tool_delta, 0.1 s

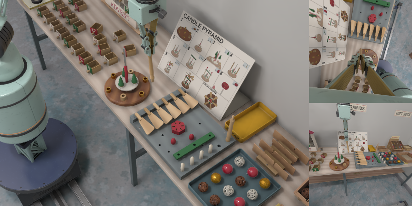R -27 1043 1195, 2 100 -2, -77 0 -64, 6. Base. Camera 1281, -1 75 66, 100 1 0

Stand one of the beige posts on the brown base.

R433501505500497500494 B500500500
